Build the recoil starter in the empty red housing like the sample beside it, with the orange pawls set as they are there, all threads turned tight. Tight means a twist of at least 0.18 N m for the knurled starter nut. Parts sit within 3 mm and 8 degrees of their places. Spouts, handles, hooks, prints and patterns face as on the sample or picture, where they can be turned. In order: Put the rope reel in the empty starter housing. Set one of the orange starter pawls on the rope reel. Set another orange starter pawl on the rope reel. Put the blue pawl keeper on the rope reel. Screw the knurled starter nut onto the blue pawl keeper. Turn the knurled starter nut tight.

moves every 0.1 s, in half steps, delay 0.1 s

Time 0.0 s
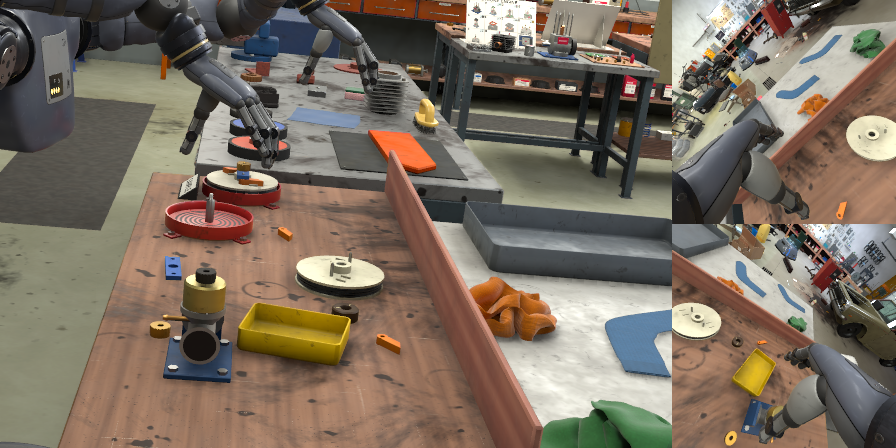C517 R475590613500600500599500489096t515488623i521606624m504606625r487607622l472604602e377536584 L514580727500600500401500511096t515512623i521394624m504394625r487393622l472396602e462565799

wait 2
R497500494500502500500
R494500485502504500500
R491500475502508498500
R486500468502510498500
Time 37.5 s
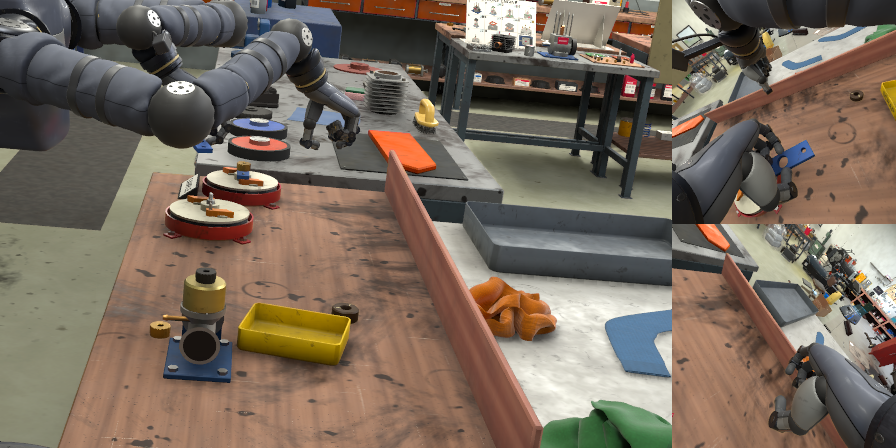C517 R513607706500600500587500550020t517522607i517572608m506543574r490540566l479539559e457580625 L458608690506598484406500467012t517472607i517436608m506455563r490458556l478458551e458563766

R498434500 L498508514e501484520
R498410500 L501512520500502500500e499480524
R495398493500504500500 L501516526500504500500e495470527
R477416461500524500500 L502520532500506500500e494468533
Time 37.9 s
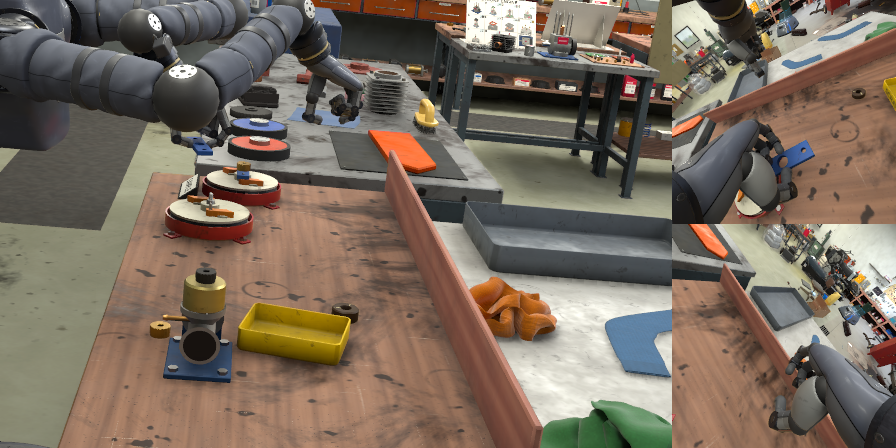C517 R513591706500600500587500549020t517522607i517572608m506543574r490540566l479539559e458570627 L458611694506598484405500468012t517472607i517436608m506455563r490458556l478458551e457558770

R457450429500542500500 L503524536500506500500e495472537
R446494406500554500500 L501528540500506500500e498492545
R443530396500558500500 L501530542500506500500e498504547
R443554398500558502500 L504534548500506502500
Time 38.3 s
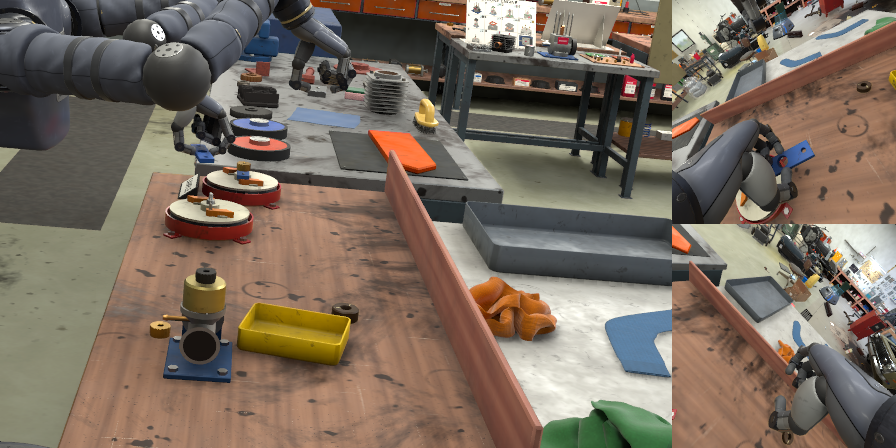C517 R504583690501600500598499519020t517522607i517572608m506543574r490540566l479539559e451568614 L459617702505598483404500473012t517472607i517436608m506455563r490458556l478458551e456556780

R443560402500558502500 L505536554500506502500
R444562404498558502500 L505536556500508500500
R444560404498558502500 L503536554502508500500
R443560402498558502500e441510445 L503536552502508500500
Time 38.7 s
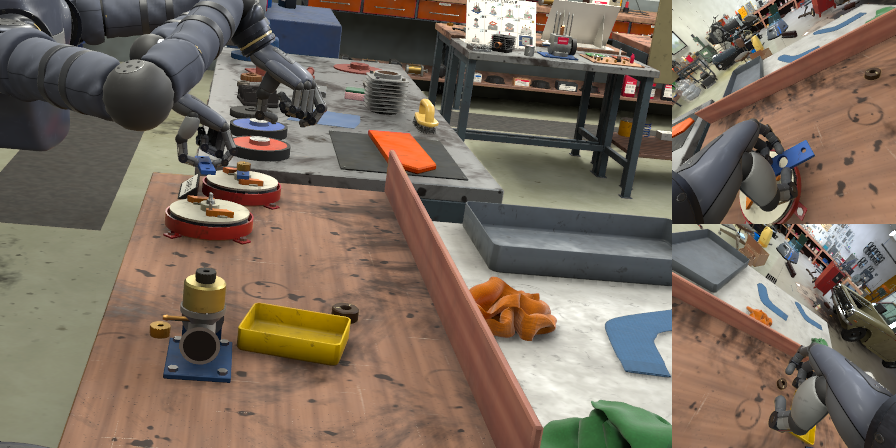C517 R492595669500600500597500476020t517522607i517572608m506543574r490540566l479539559e440573601 L460625714504598483402500478012t517472607i517436608m506455563r490458556l478458551e455560793

R443562400498558500500e433498446 L503536552500508500500e484530565
R443562402500558500500e431504450 L503534552500506500500
R444560404500558502500 L504534548500506500500t500492496r500499500
R443558402498556502500 L503528542500506500500
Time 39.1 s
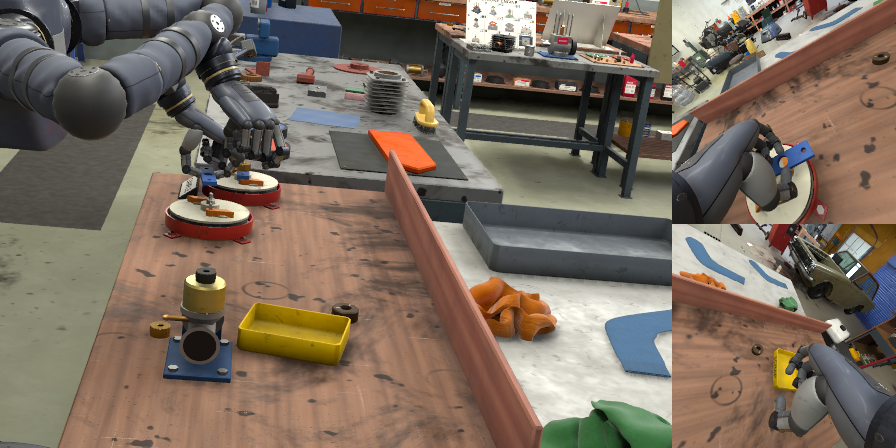C517 R480609648501600501578500437020t517522607i517572608m506543574r490540566l479539559e425575589 L460633725503599483401500483012t517472607i517436608m506455563r490458556l478458551e451566806

R443558402498556502500 L503524538500506500500
R443558402500556500500 L502522532
R444558404500556500500 L502518528500504500500
R444562406500556500500 L501514522
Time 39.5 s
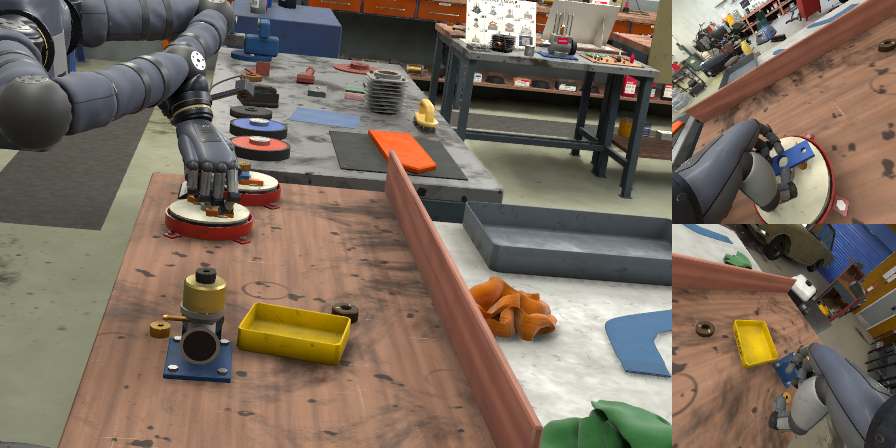C517 R467621626501600500545500411020t517522607i517572608m506543574r490540566l479539559e408577582 L461638733502599483401500487011t517472607i517435609m506455563r490457556l478458551e447569815

R449568412498552500500 L500512518
R459582431498542502500 L502508512500502500500e493498507
R474594451500530502500 L501504506
R487588473500516500500
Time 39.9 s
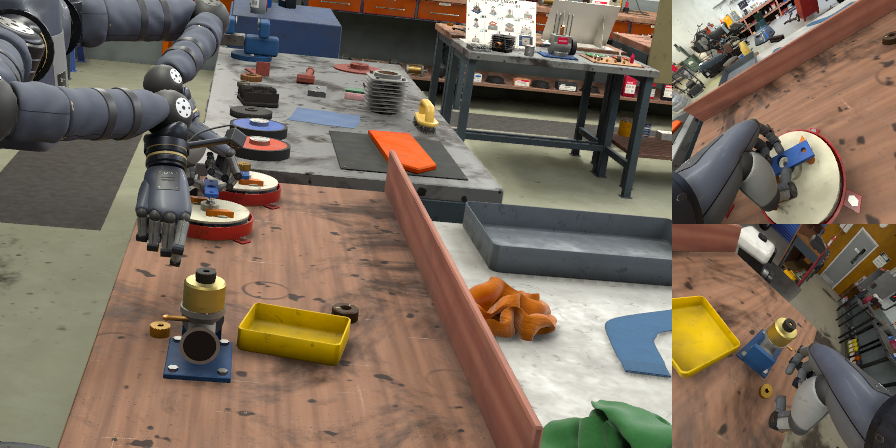C517 R457638609500600500511500401020t517522607i517572608m506543574r490540566l479539559e398576579 L461640736502599483401500489011t517472607i517435609m506455563r490457556l478458551e445569818

R495574491
R498550500
R498530500
R500512500500500500500 L500498500
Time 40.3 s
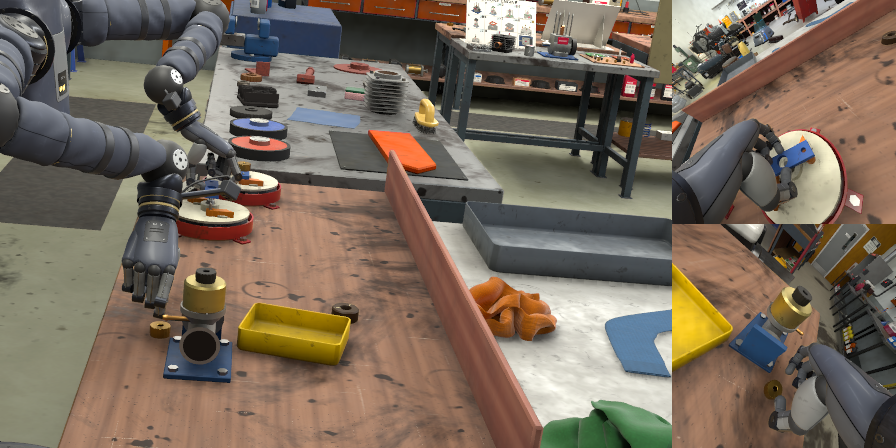C517 R456652607500600500507500400020t517522607i517572608m506543574r490540566l479539559e399578580 L461641736502599483401500489011t517472607i517435609m506455563r490457556l478458551e445569818

hold
hold
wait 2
R498504502 L500502500
R498512502 L500506500498500498500
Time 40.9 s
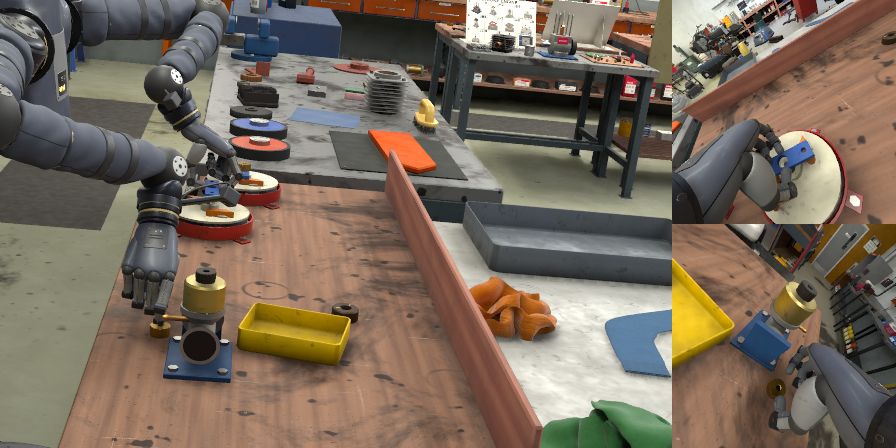C517 R456653607500600500507500400020t517522607i517572608m506543574r490540566l479539559e400579580 L461641736502599483401500489011t517472607i517435609m506455563r490457556l478458551e445570818

R500520502 L498512500496500499500
R500524500 L498518500
R500520500 L500520500
R500514500 L500520500
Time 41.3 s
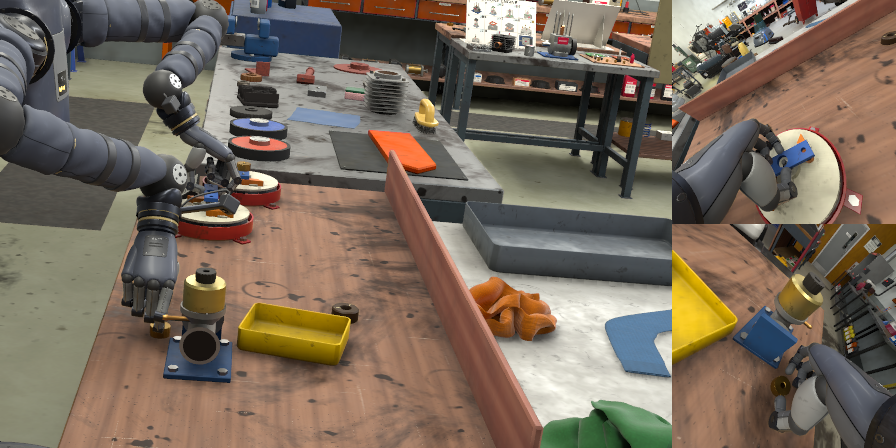C517 R456657607500600500507500400020t517522607i517572608m506543574r490540566l479539559e401580580 L461644736502598481401500489011t517472607i517435609m506455563r490457556l478458551e445573819

R500506500 L500514500
L500508500
hold
hold
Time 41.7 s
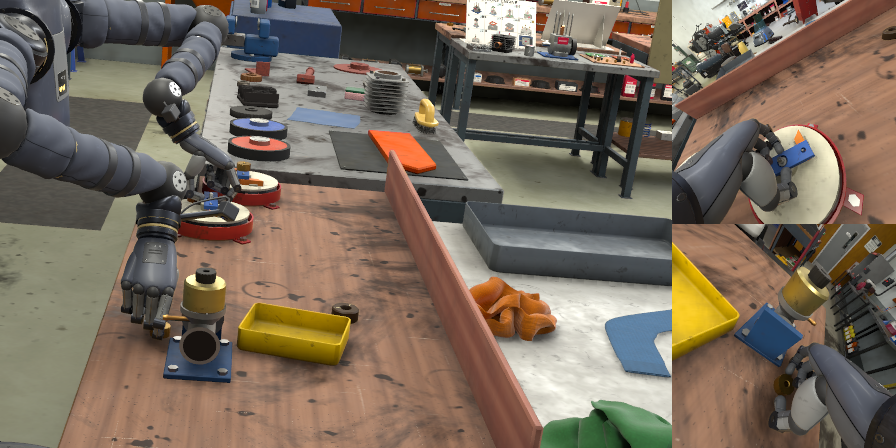C517 R456659607500600500507500400020t517522607i517572608m506543574r490540566l479539559e401581580 L461647736502598481401500489011t517472607i517435609m506455563r490457556l478458551e445575818

L500500500
hold
Rt500504500i500496500 Lt500495497i501507497
Rt500505500i500495500 Lt500498499i500502499
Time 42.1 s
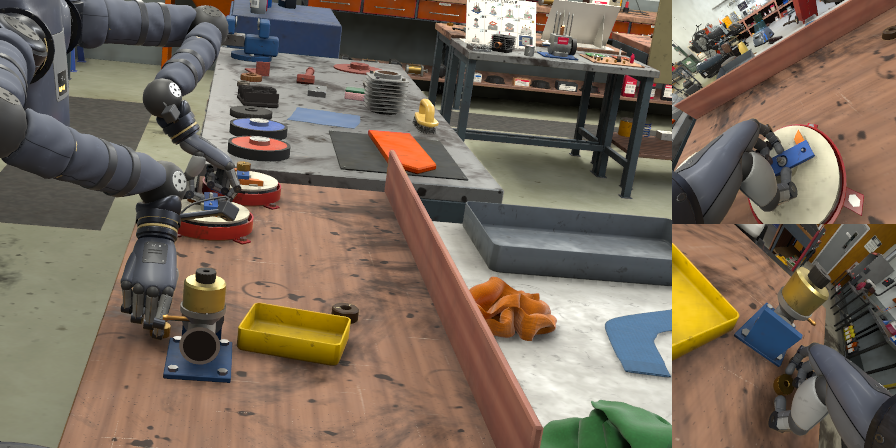C517 R456659607500600500507500400020t517522607i517572608m506543574r490540566l479539559e401581580 L461647736502598481401500489011t517472607i517435609m506455563r490457556l478458551e445575818

Ri500495500 L500498500t500501500i500499500
Ri501495500 Lt500503500i500498500
Rt500498500i500499500 L500498500t500504501i500497500
Rt500500499i500497499m500500499r500500499l500500499 Lt499505501i499496500
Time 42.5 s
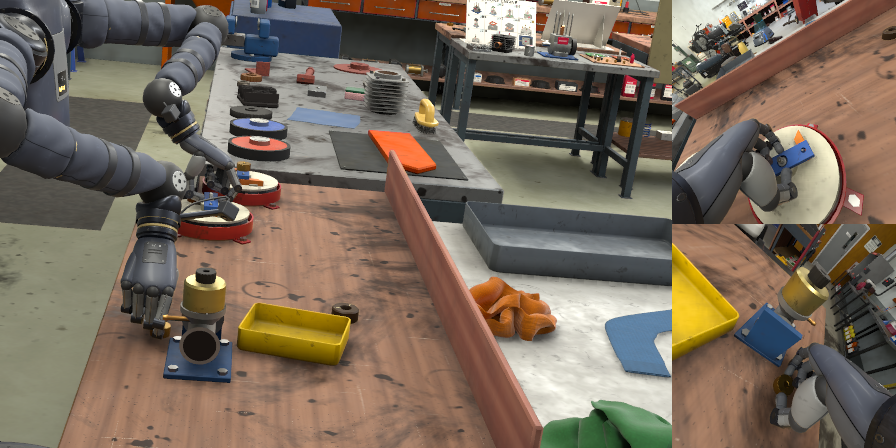C517 R456659607500600500507500400014t517526607i517566608m506543574r490540566l479539559e401581580 L461647736502598481401500489014t517474607i517433609m506455563r490457556l478458551e445574818

Rt501504498i501495498m500500497r500500497l500500497 L498498500t499504499i499494499m500501505r500501502l501502502
Rt501507497i501494497 L498494500t500502499m500502507r500502506l501503504
Rm500500497r500500497 L500490502i500498499m500502508r500501504l500501504
Rt500508498i501492497m500500497r500500497l501501498 L503484506m500500506r500501503l500501503
